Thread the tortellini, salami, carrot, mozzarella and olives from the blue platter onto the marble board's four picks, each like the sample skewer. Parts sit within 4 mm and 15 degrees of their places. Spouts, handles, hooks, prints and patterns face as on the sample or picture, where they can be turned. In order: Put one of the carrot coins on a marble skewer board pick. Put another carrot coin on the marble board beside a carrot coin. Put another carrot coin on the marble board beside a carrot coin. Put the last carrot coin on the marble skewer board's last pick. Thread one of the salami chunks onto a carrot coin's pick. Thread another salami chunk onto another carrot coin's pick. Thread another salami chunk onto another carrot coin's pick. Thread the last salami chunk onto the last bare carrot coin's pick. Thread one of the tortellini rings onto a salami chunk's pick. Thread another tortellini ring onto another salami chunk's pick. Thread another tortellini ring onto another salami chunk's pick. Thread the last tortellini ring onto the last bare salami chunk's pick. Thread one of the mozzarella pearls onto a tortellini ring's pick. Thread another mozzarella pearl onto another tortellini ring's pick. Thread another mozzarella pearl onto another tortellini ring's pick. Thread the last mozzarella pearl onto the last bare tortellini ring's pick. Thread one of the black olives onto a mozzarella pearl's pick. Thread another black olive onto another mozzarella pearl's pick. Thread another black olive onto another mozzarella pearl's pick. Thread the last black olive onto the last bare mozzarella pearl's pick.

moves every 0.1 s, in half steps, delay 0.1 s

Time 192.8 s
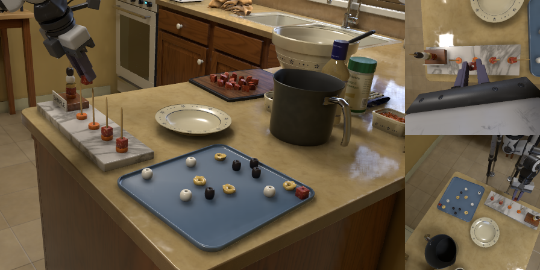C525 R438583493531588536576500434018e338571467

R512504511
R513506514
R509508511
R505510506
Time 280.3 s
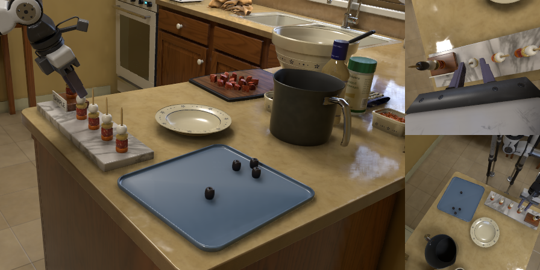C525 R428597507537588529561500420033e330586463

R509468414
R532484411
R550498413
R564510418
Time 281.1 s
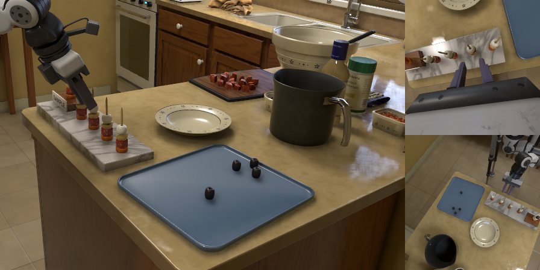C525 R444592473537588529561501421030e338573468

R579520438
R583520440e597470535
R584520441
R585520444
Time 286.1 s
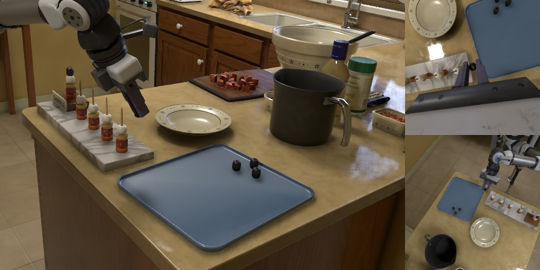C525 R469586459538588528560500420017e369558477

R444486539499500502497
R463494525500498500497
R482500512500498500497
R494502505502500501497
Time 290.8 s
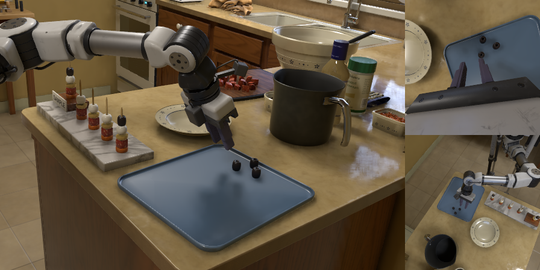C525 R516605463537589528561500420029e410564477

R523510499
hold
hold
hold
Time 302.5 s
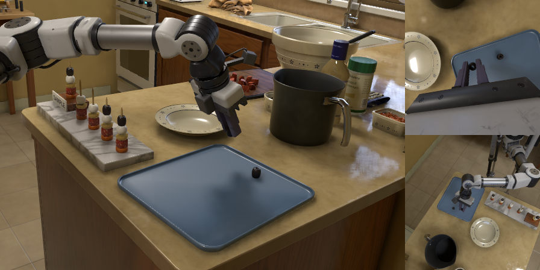C525 R519600470538588529561500420016e410562477

R400472528500500500497
R400476528499500502497
R401478531499500502497
R401480531499500502497
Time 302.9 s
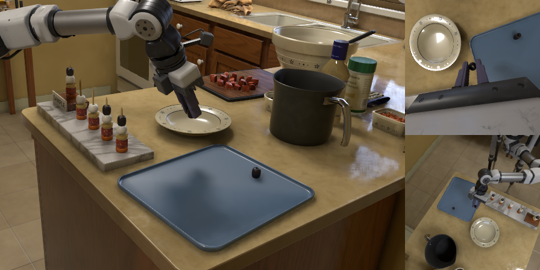C525 R495593477538588529561500420016e389561480

R399480530500500500497e402516493
R399480530500500500497e404518487
R399482530499500502497e405522483
R399484530499500502497e409518476
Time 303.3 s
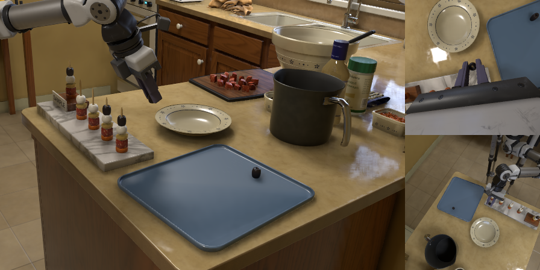C525 R473588483538588529560500420016e367563478

R401484531500500500497e413518471
R401484531500500500497e415524468
R402488530500500500497e422528465
R409492527499500502497e431528467
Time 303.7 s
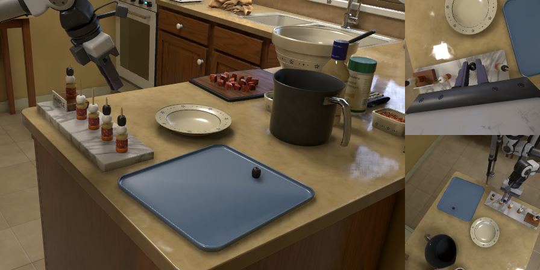C525 R454585489538588528560500420016e348568472

R430494520499500502497
R455498513502500501497
R478500507
hold
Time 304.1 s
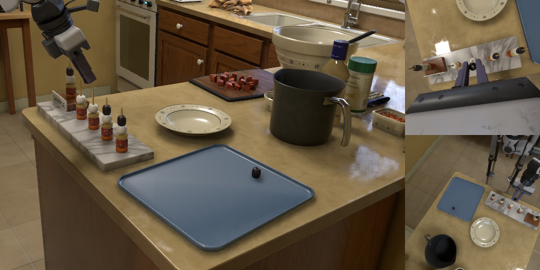C525 R438584493538588528560500420016e336573466

hold
hold
R507502505
R512506511
R514508512
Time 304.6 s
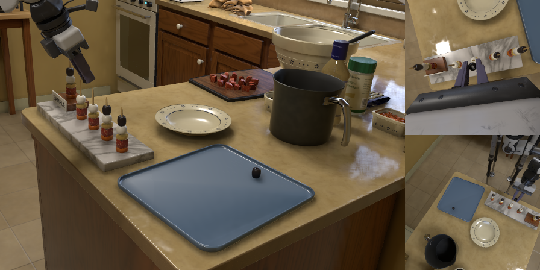C525 R438584494537588529560500420016e336573466

R513510509
R508510506
R503512502
R500516500498500499497
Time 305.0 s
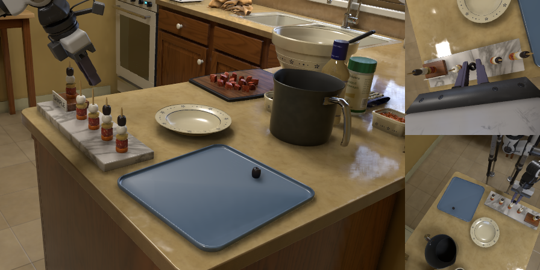C525 R441586496537588529560500420016e338574467

R500520500498500499497
R500528500500500500497
R500538500500500500497
R500542500500500500497
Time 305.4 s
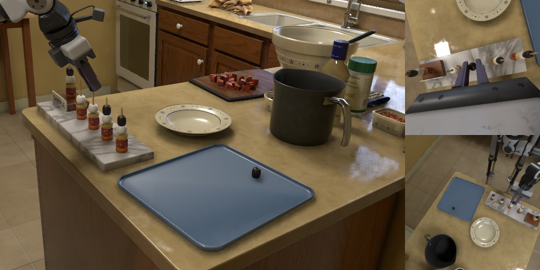C525 R441590496538588528560500420016e337576467

R500542500499500502497
R500532500499500502497
R501520503500500500513
R501508503
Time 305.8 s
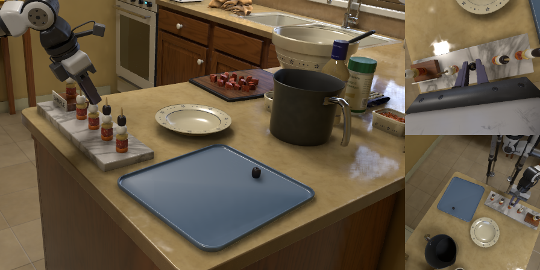C525 R440598496537588528560500420016e336581467

R500500500
hold
hold
hold
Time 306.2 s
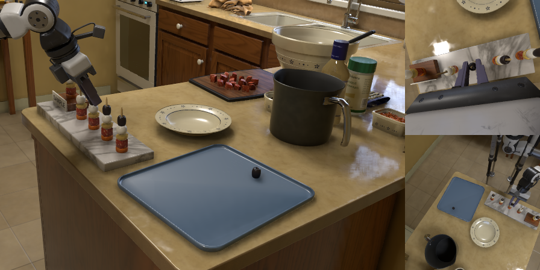C525 R441598496538588528560500420016e335581467

hold
hold
hold
hold
hold
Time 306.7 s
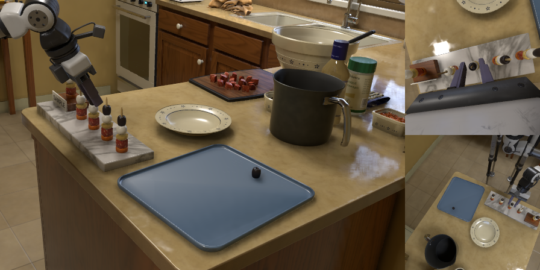C525 R440598496538588528560500420029e335581467

R500482500
R502460501
R512436496
R527424489
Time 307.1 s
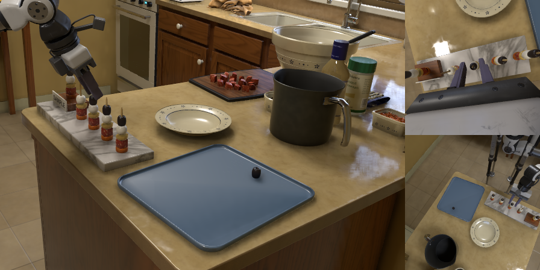C525 R441592496538588528560500420029e336578467

R551434479
R572454470
R587480463
R592502459500498500500
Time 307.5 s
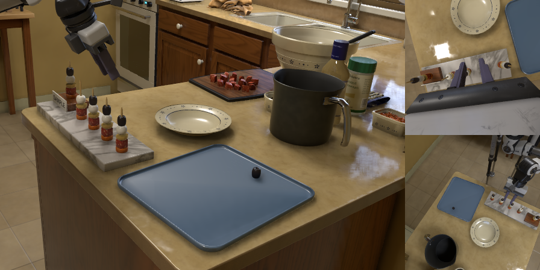C525 R453580491538588528560500420029e347567471

R592516459
R592526459500500500500
R591532460
R589536462e585498517
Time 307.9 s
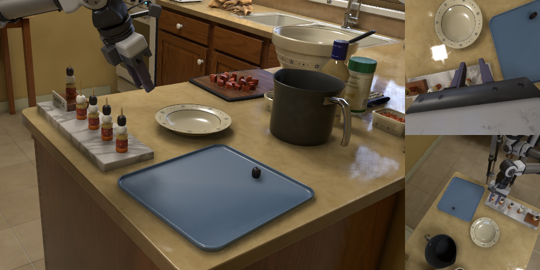C525 R473584482537589528561500421029e364560476

R588538461
R586540460
R587540463
R587540463
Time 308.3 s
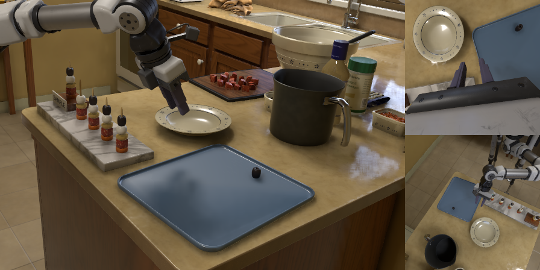C525 R492592473537589528561500421029e382559479

R588538461
R588538461
R588538461
R588536461
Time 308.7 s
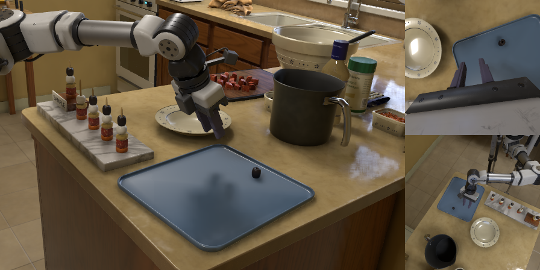C525 R511601465537588528561500421029e402560478

R585532461
R578528464
R560520473
R541510482
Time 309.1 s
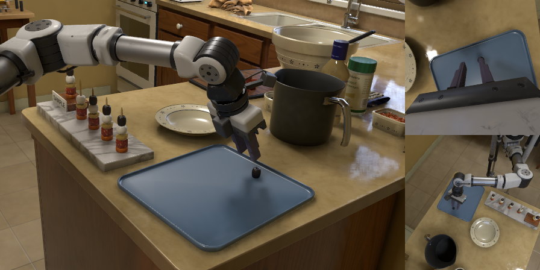C525 R527607458537588528561500421029e421562473

R520504492
hold
R499500502500500500500
hold
R500500500
R500508500
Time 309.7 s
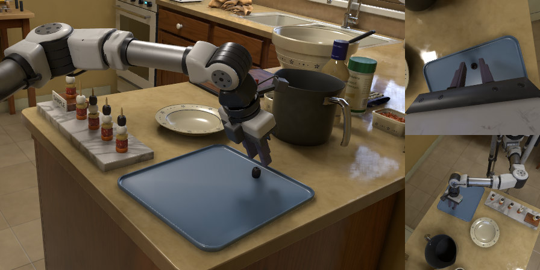C525 R533608456537588528561500421029e427563471

R498520499
R498528499
R500528500
R500522500
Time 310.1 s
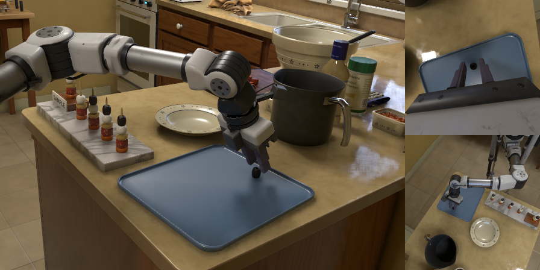C525 R533612455537588528561500421029e427565472

R500516500500500500497
R500510500
hold
R500502500500500500497
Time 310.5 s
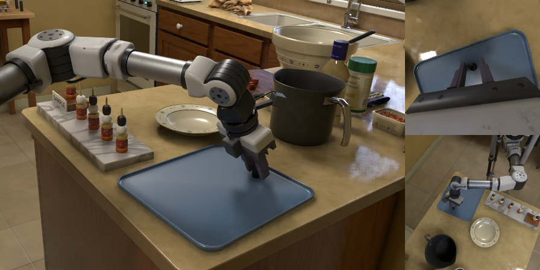C525 R533615456537588528561500421026e427567472

R500500500500500500497
hold
R500500500500500500497
hold
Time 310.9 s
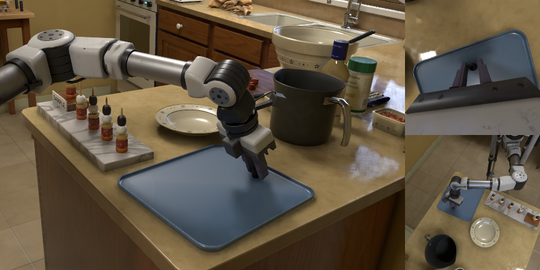C525 R533616455537588528561500421020e427567472

R499500502500500500497
hold
R500500500500500500497
hold
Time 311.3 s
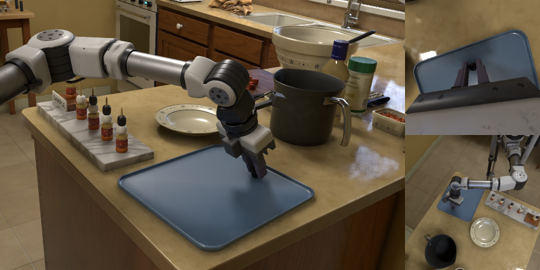C525 R533616456537588528561500421018e426567472

R500498500500500500497
R500482500500500500497
R497464501500500500497
R480448508500500500497
